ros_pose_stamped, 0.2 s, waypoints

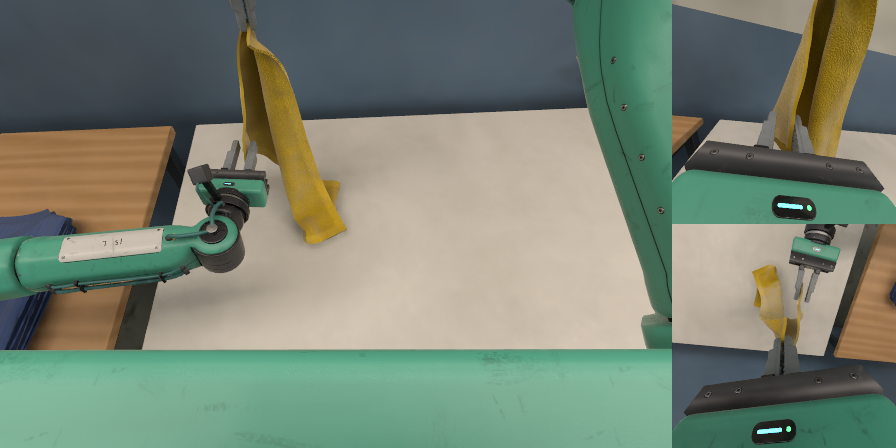R 628 131 427, -1 0 -100, -34 94 0, 3. L 576 174 223, 100 -4 0, -4 -100 -1, 22. Base. Head 0 57. Camera 125 2 665, 54 0 -84, 0 -100 0
right_pose: {position: {x: 0.6284, y: 0.1310, z: 0.4273}, orientation: {x: 0.175, y: -0.985, z: 0.000, w: 0.004}}
right_gripper: {position: 0.0031}
left_pose: {position: {x: 0.5764, y: 0.1742, z: 0.2230}, orientation: {x: 0.707, y: -0.017, z: 0.707, w: 0.011}}
left_gripper: {position: 0.0219}
base: {forward: 0.0000, left: 0.0000, turn_left: 0.000}
head: {pan: -0.002, tilt: 1.000}

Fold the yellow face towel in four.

right_pose: {position: {x: 0.6285, y: 0.1309, z: 0.4275}, orientation: {x: 0.175, y: -0.985, z: 0.000, w: 0.004}}
right_gripper: {position: 0.0052}
left_pose: {position: {x: 0.5741, y: 0.1743, z: 0.2236}, orientation: {x: 0.730, y: -0.017, z: 0.683, w: 0.012}}
